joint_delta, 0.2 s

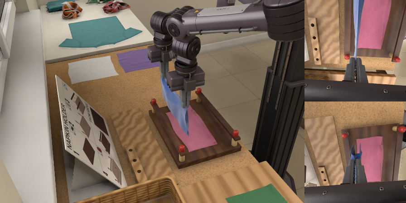R joints 5 -3 -24 103 0 -108 115, 436 -57 226, 0 1 -100, -100 1 0, 2. L joints 80 38 -101 102 -74 -11 61, 438 147 228, 0 -1 -100, -100 2 -1, 2. Torso joints 916. Base. Camera 760 884 814, -22 -78 -58, -95 31 -5

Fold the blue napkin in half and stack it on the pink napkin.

R500501500489501511500503 L493497496489508496491498 B500500500
